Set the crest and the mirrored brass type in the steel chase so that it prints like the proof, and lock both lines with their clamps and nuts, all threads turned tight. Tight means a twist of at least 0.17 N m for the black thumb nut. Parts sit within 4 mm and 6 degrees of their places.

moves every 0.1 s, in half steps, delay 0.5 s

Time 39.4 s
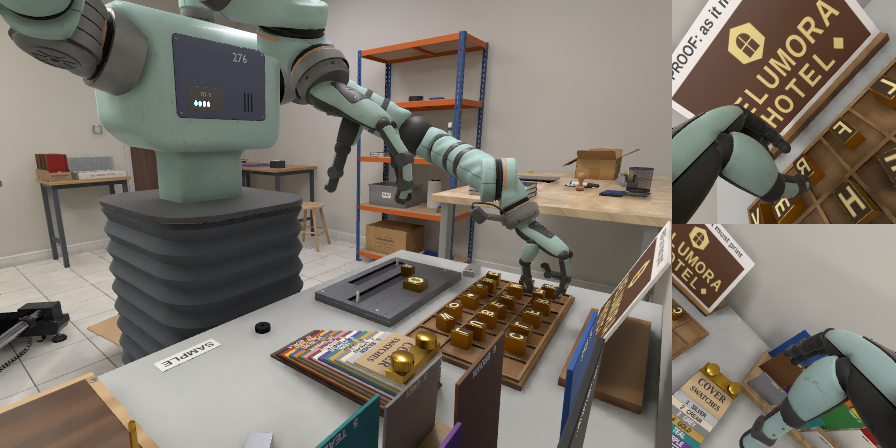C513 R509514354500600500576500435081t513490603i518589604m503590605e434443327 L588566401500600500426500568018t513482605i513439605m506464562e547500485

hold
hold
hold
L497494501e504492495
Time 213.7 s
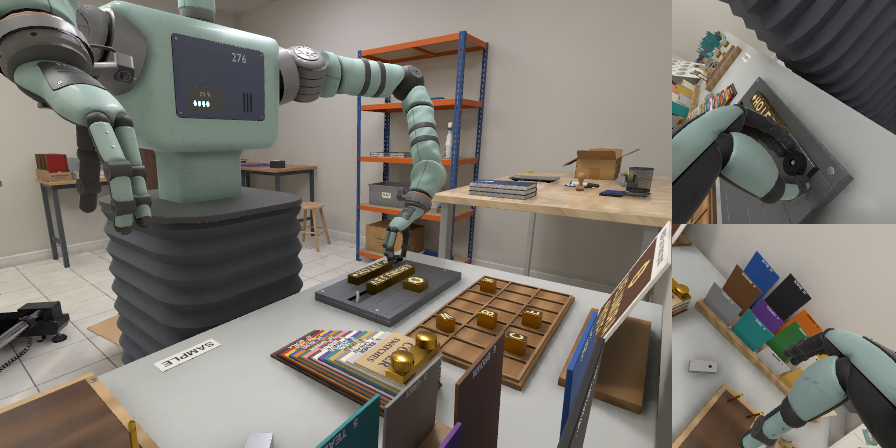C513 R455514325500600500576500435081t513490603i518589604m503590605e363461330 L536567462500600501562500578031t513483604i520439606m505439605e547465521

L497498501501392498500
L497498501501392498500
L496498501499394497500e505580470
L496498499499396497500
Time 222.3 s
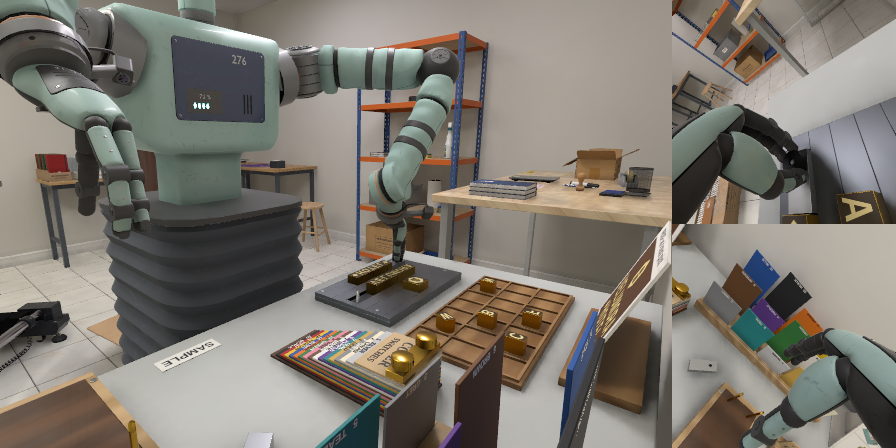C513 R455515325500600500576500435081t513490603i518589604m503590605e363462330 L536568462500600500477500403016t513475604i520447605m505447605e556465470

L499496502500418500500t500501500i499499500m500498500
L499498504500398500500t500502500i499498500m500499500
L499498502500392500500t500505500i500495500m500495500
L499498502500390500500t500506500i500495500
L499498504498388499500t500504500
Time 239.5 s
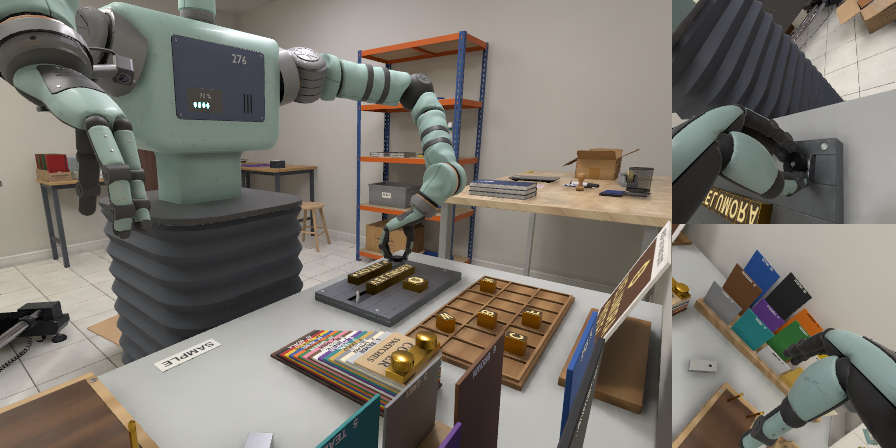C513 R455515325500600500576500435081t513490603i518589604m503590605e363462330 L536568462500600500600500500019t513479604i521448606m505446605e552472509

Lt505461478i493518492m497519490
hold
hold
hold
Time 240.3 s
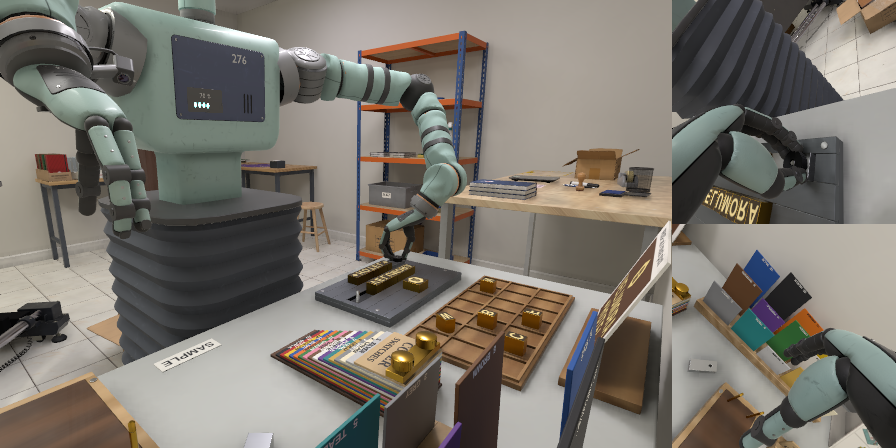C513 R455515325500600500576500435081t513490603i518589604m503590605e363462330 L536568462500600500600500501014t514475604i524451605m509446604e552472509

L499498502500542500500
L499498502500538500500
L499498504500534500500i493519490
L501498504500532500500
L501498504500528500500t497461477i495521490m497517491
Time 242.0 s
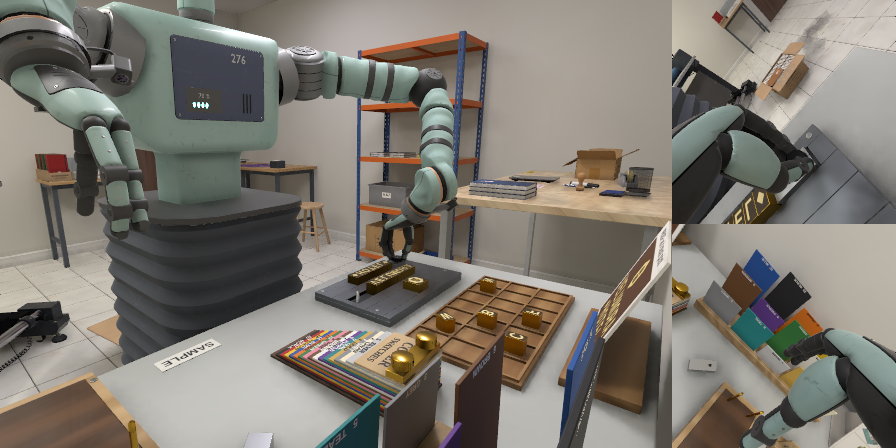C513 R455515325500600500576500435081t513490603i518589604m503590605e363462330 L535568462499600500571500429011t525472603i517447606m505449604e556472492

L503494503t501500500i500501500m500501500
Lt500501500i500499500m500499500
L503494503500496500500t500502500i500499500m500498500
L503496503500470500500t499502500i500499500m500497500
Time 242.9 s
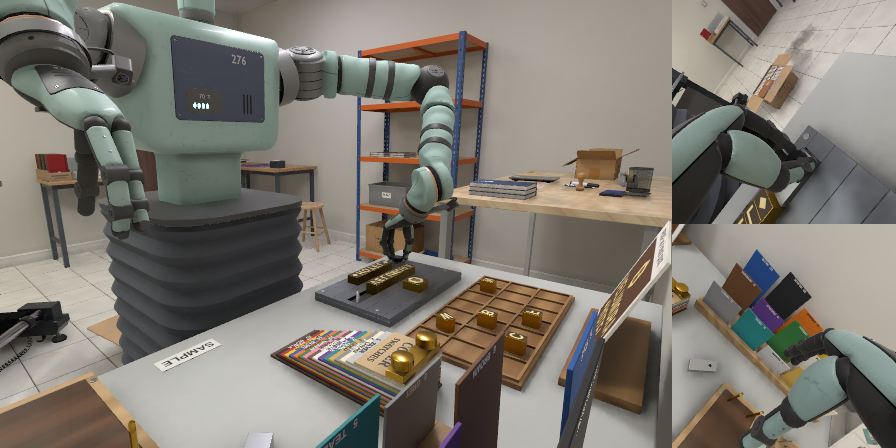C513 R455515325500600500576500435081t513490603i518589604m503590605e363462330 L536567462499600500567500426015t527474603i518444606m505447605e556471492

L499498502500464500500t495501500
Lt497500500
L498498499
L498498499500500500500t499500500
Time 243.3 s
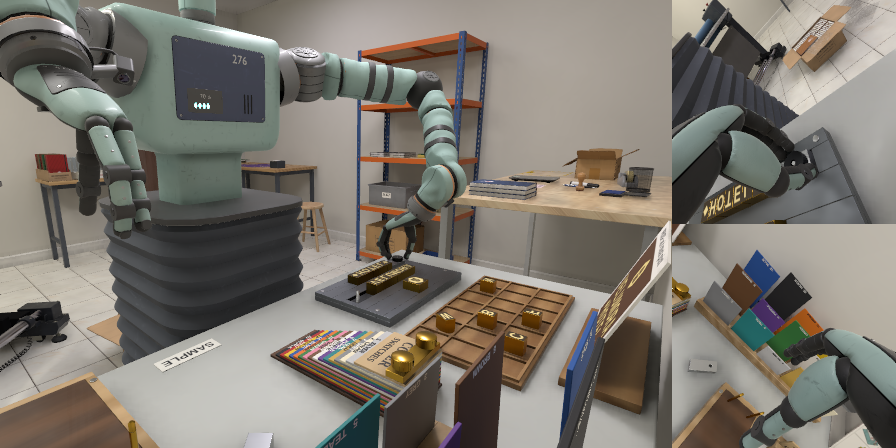C513 R455515325500600500576500435081t513490603i518589604m503590605e363462330 L536568462500600500593500464027t522480604i518439605m505440605e554472501

Lt499500500
Lt499497500i500503500m500503500
Lt499495500i500505500m500505500
L499500502t500495500i500505500m500505500
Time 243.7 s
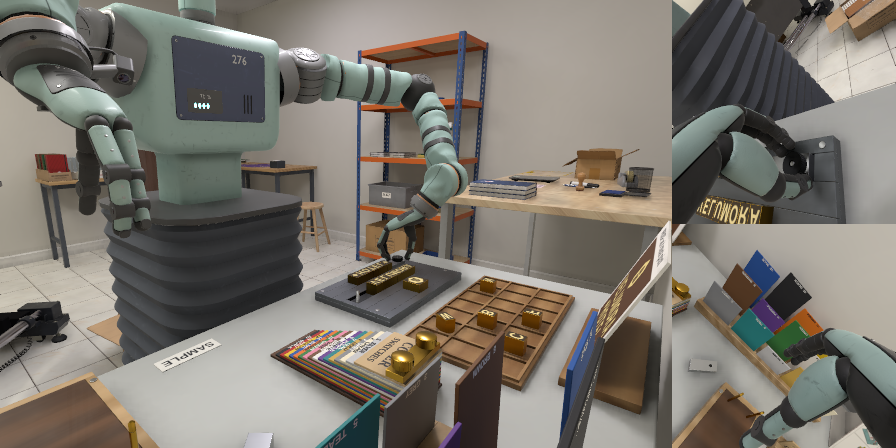C513 R455515325500600500576500435081t513490603i518589604m503590605e363462330 L536568462500600500600500493031t514483605i519439606m505439605e553473508

Lt500495500i500506500m500505500
Lt500495500i500506500m500505500
Lt500501500i500506500m500505500
Lt500493498i500505499m500503499
Lt502476491i498512495m499510495
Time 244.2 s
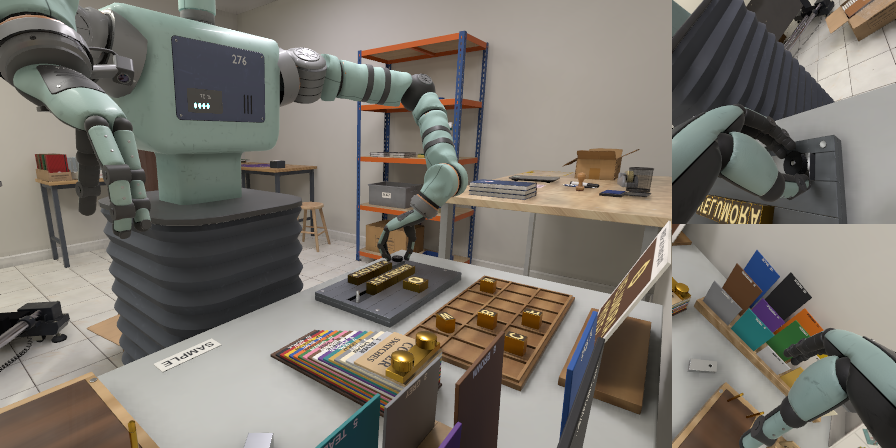C513 R455515325500600500576500435081t513490603i518589604m503590605e363462330 L536568462500600500600500493024t513480605i520443606m505442605e553473507

Lt505462481i497518491m499516491
L499498502t506459477i497521490m499519490
Lt506462480i497520491m500518491
Lt505468486i499517494m500514494
Lt507465482i501519492m498516492
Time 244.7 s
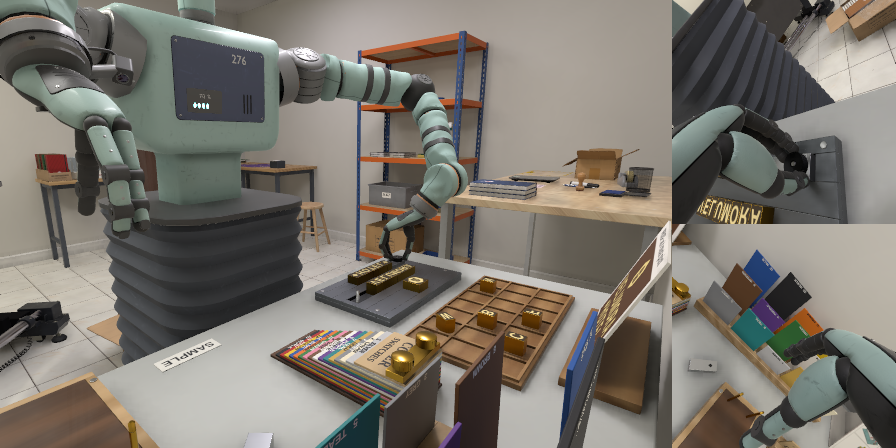C513 R455515325500600500576500435081t513490603i518589604m503590605e363462330 L536568462500600500600500493019t513478605i520447606m505446606e553473507

Lt507461479i497519492m496518491
Lt507461478
Lt507460477m499519490
L497498501500502500500i494519491
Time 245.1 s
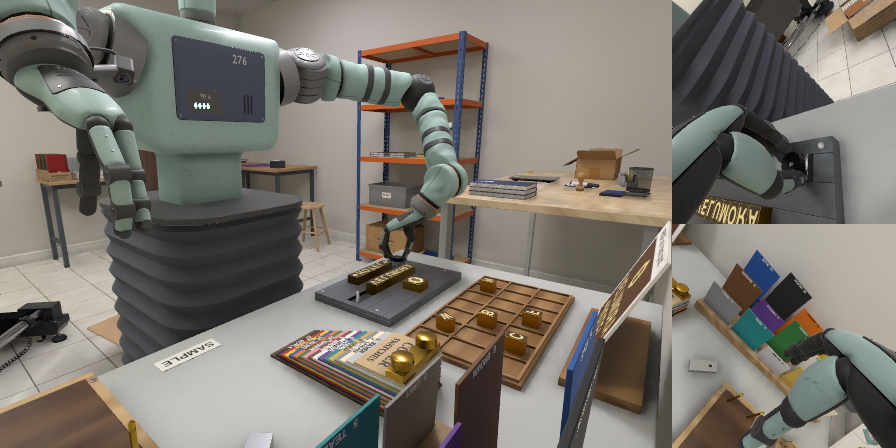C513 R455515325500600500576500435081t513490603i518589604m503590605e363462330 L536568462500600500600500493016t510476604i516447605m506447605e552473508

L497498503500516500500
L498498508500532500500t503462478i494523489
L499498510500538500500
L501498511501538498500
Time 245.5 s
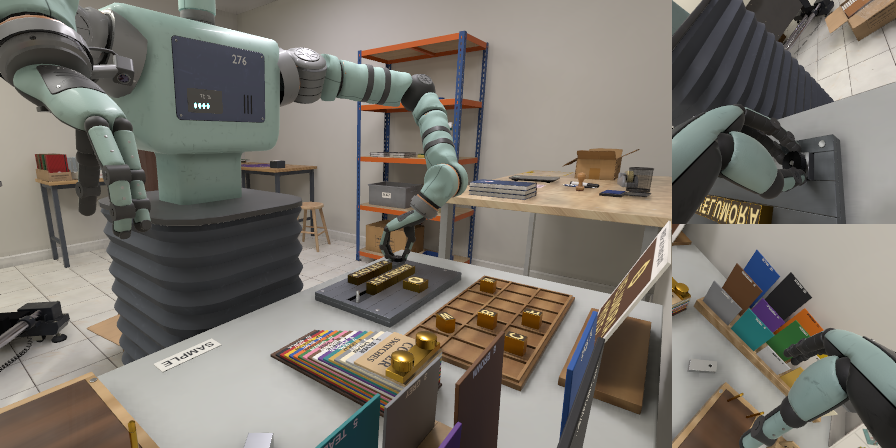C513 R455515325500600500576500435081t513490603i518589604m503590605e363462330 L536568462500600500600500493013t512475604i523449605m502448604e553473507

L500496513503534499500
L502496513503532499500
L502496513500528500500
L504496514500526500500e505490476
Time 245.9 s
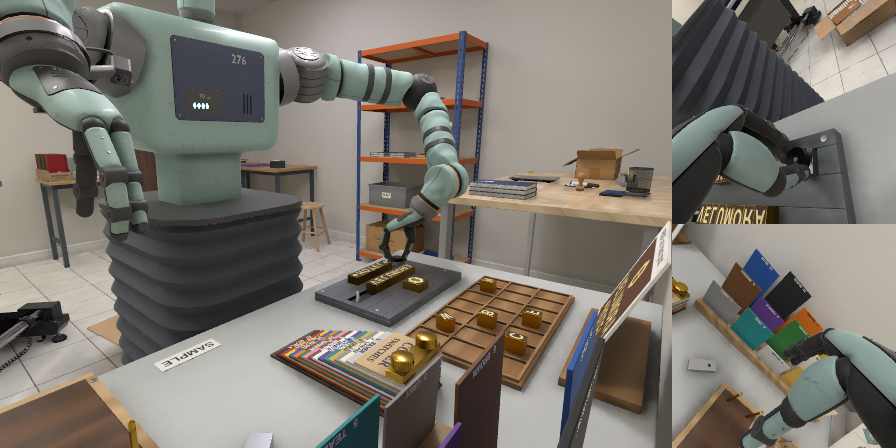C513 R455515324500600500576500435081t513490603i518589604m503590605e363461330 L536568460500600499597500477015t520475604i517445606m507449605e554473503

L504496514503526499500e505488476
L504496514503526499500
L506496514501524498500
L506496514501522498500
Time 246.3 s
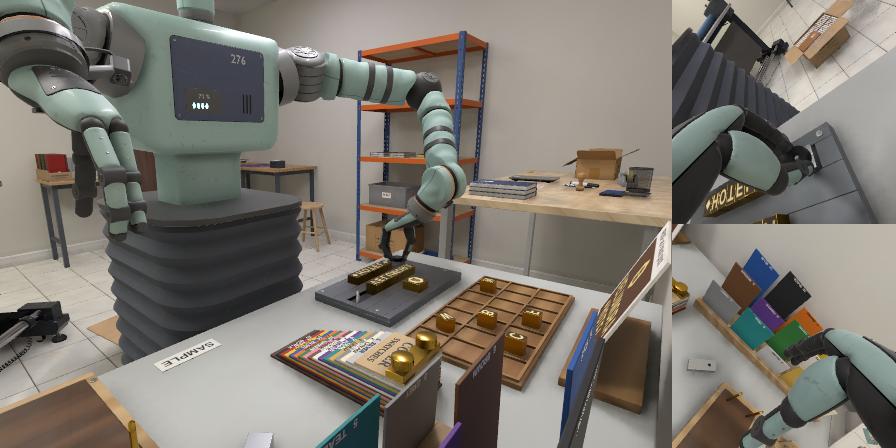C513 R455515324500600500576500435081t513490603i518589604m503590605e363461330 L535568460500600499589500454013t524474604i517446605m507451604e555473498

L508496513503522499500
L508494513503520499500
L508494513501520498500t491464479i500523490
L508494513501520498500
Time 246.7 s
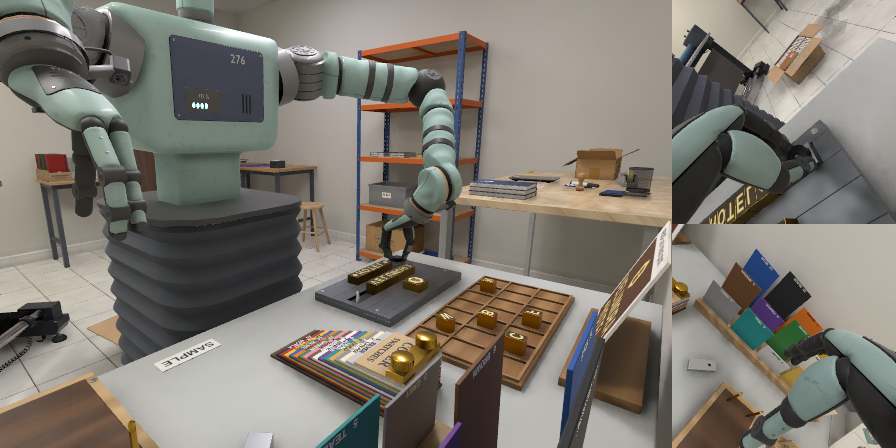C513 R455515324500600500576500435081t513490603i518589604m503590605e363462330 L535568460499600499579500439011t527473603i516446605m506453603e556472494

hold
hold
Rt500502501i500498501m500497500 L509494511t493473487i503519493m499507495
Rt500508501i500492501m500492500 Lt496490497i501506498m500502498
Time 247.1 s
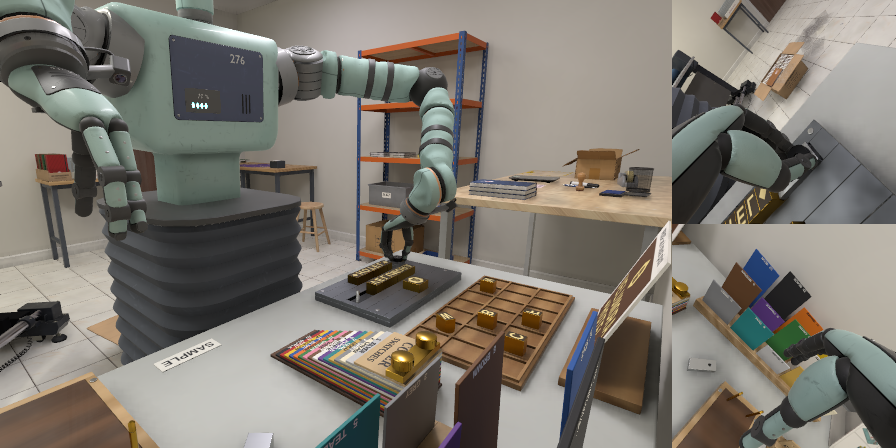C513 R455515324500600500576500435081t513490603i518589604m503590605e363462330 L535568460499600499569500427009t530472602i517446605m506455603e556472491

Rt500511501i500489501m500488500 L509494511501500498500t500501500i499500500m500499500
Rt500512500i500488500m500488500 Lt500502500i498499500m500498500
Rt500512500i500489500m500488500 Lt500503500i499499500m501498500
Rt500512500i500489500m500488500 Lt500502500i499499500m501497500
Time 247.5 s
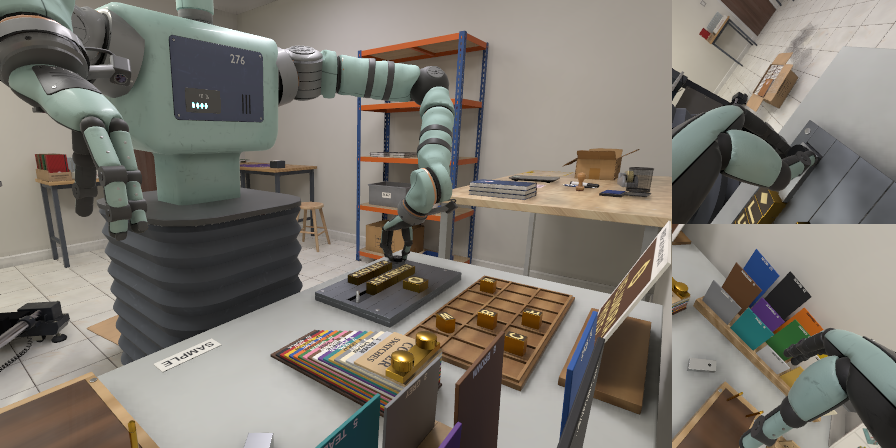C513 R455515324500600500576500435081t513490603i518589604m503590605e363462330 L535568461499600499563500423007t531471602i514446605m505456602e556472489

Rt500507500 Lt497507501i500495500m501491501
Rt500512499i500493499m500497499 Lt490511502i502489499m501482501
Rt500501500i500498500m500498500 Lt487510503i504492500m502479502
Rt500503500i500497500m500496500 Lt489506502i503497500m502482501
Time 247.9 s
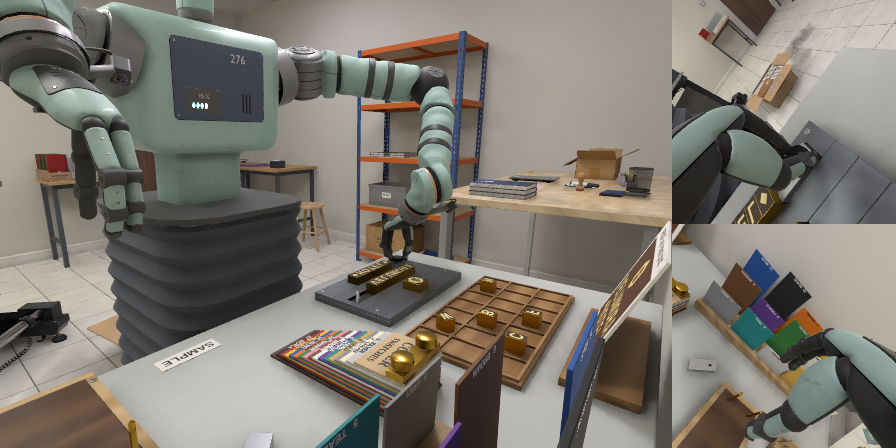C513 R455515324500600500576500435066t513500605i518578605m503578605e363462330 L535568461500600499563500423010t531472602i514444606m504455603e556471490

Rt501514498i500489499m500493500 Lt491503501i503503500m501495501
Rt500501500i500498500m500499500 Lt494501500i503503500m500503501
Rt500510498i500494499m500496499 Lt496500500
Rt499494501i500504501m500501501 Le503484478
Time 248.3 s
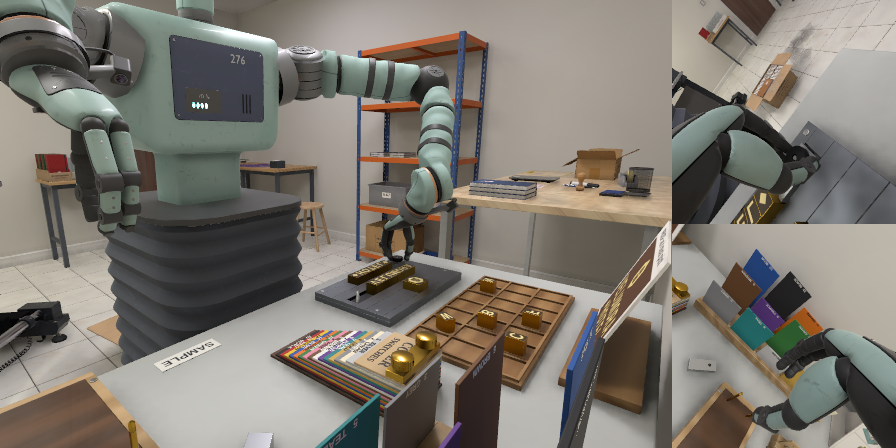C513 R455515324500600500576500435043t513512604i518567605m503567605e363462330 L536568461500600500564500423022t528478603i514438606m504447603e556471490

Rm500501500 Lt499500500e504466455
Lt499500500e502464448
Ri500502500m500501500 Le499464443
R499498502 Le496466444
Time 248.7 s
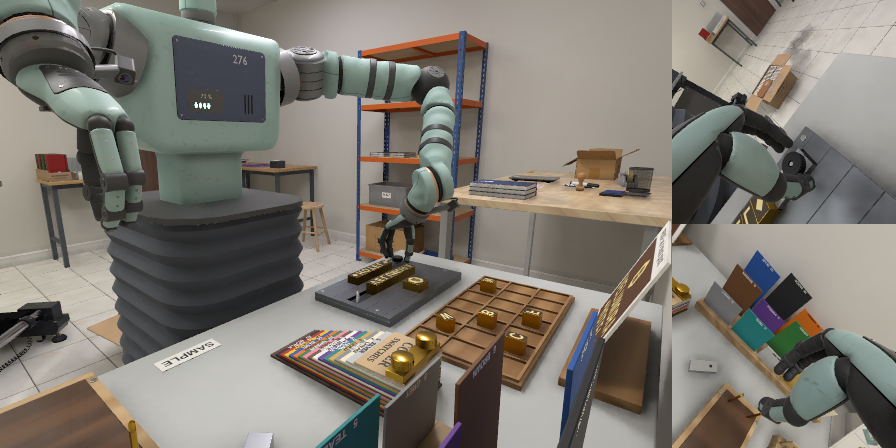C513 R455515325500600500576500435029t513520604i518560605m504563605e363462330 L536568462500600500563500423035t515484605i519437605m506435605e556471490

R515510500500488500500 L499480502500496500500
R534528500500474500500 L502456501500488500500
R552546500500460500500 L511454499500468500500
R568558498500450500500 L517462499501448503500
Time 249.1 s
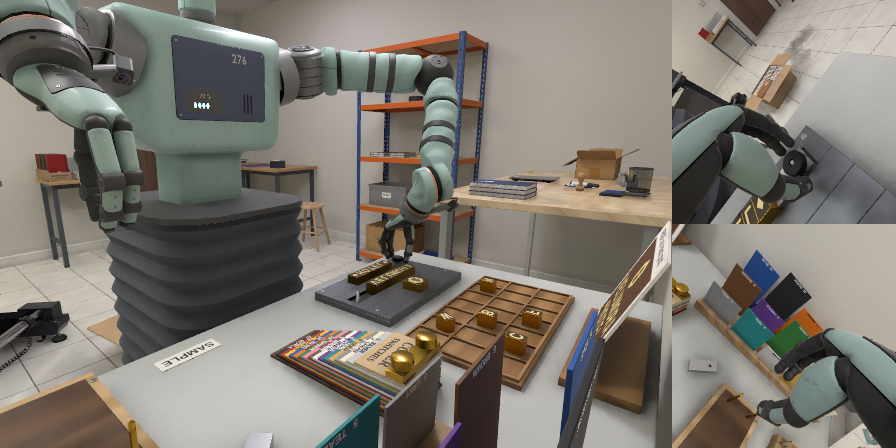C513 R455515325500600500576500435035t512516605i518563606m503564605e363462330 L536568462500600500563500423034t513484605i520437605m506437606e557463479

R574566498500444500500 L521472498499438502500
R574570498500442500500 L524478497500434500500
R561576498499452497500 L523480499500432500500
R544584499499466497500 L521480498500432500500
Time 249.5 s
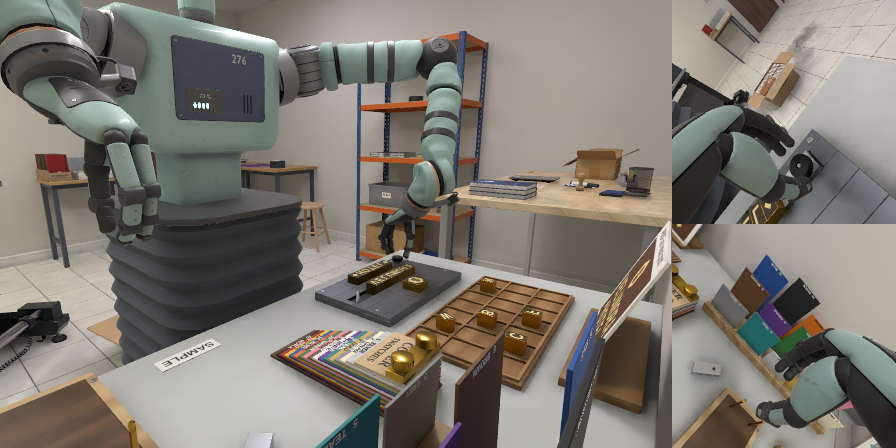C513 R460520324500600500584500446036t512515605i518564606m503564605e368473328 L537562462501600499569499428034t513484605i520437605m506437606e556456481

R523590501500480500500 L520482498500432500500
R506590500 L522482496500432500500
R497578501 L522484496500432500500
R497558501499500497500 L520484496498432499500
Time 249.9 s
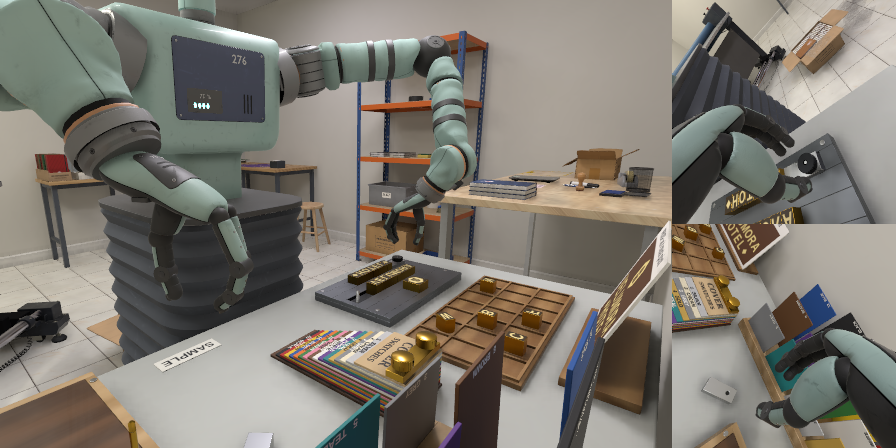C513 R474533324499600501598501480036t512515605i518564606m503564605e378486326 L541557461500600500592500462034t513484605i520437605m505437606e556454491

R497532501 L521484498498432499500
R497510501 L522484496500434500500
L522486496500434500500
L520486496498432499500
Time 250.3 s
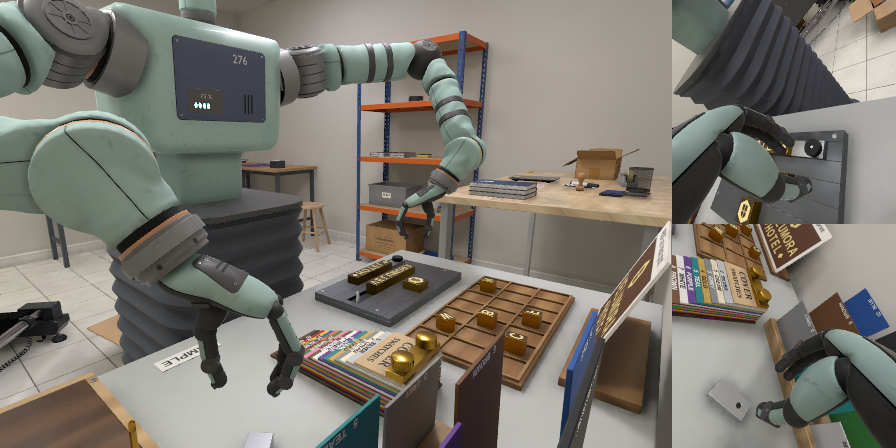C513 R481556323499600501600501498036t512515605i518564606m503564605e386501329 L547553460500600500598500521034t513484605i520437605m505437606e553454506

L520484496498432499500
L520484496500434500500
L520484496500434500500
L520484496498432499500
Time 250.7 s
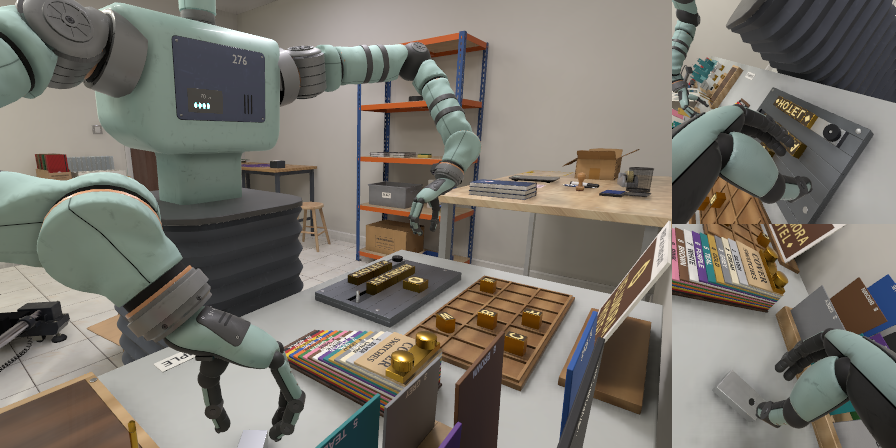C513 R481562323500600501600500498036t512515605i518564606m503564605e386504331 L552550459500600501574500567034t513484605i520437605m505437606e548452516

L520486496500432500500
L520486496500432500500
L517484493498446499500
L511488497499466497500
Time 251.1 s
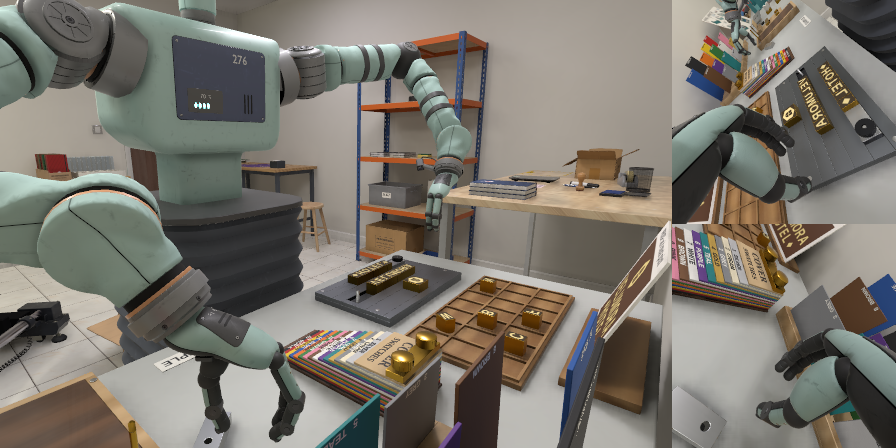C513 R481562323500600500600500498036t512515605i518564606m503564605e386504331 L557547458500600500531500595034t513484605i520437605m505437606e544449523

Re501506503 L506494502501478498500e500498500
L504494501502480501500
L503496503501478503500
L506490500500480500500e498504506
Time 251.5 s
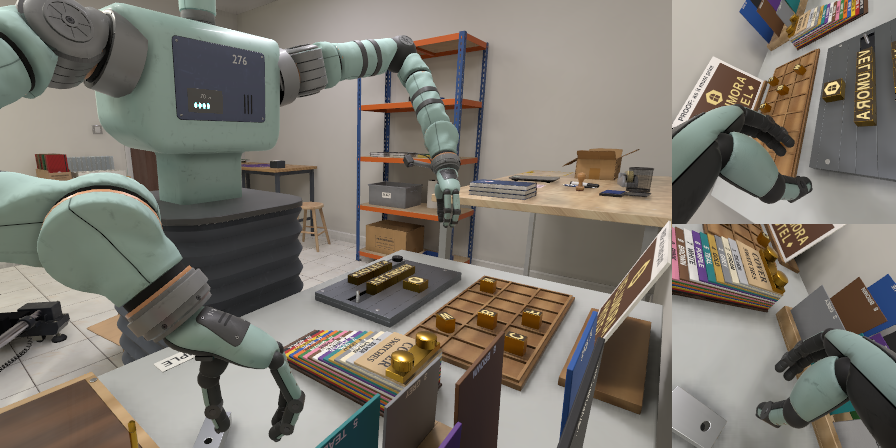C513 R481562323500600500600500498036t512515605i518564606m503564605e387504331 L562545457499600499480500598034t513484605i520437605m505437606e543443521

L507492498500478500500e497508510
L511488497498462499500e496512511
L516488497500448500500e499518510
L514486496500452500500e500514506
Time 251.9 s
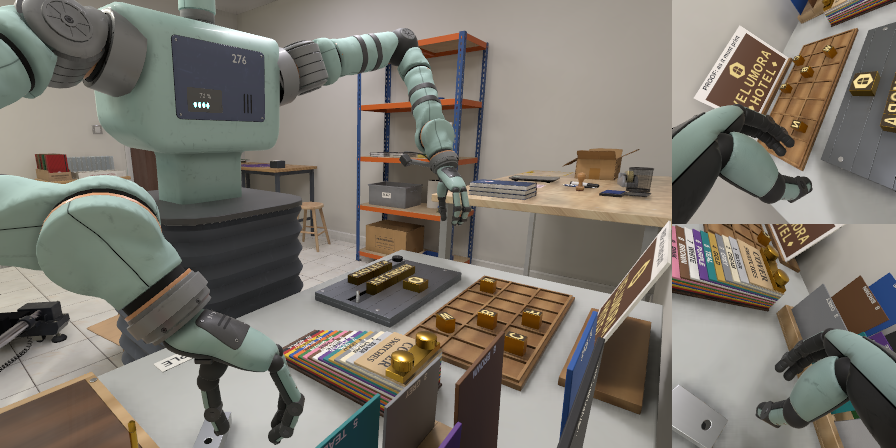C513 R481562323500600500600500498036t512515605i518564606m503564605e386505331 L564544456500600500463500593034t513484605i520437605m505437606e543442521

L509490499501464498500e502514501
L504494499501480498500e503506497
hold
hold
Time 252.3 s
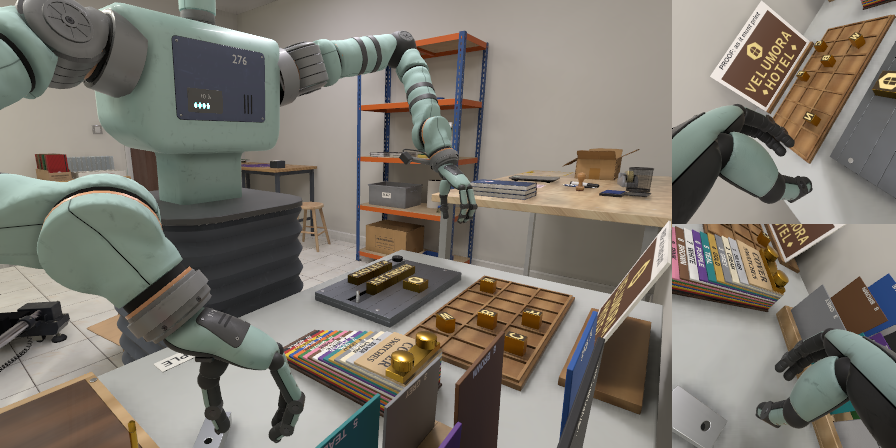C513 R481562323500600500600500498036t512515605i518564606m503564605e386504331 L567542456500600500441500581034t513484605i520437605m505437606e542445524

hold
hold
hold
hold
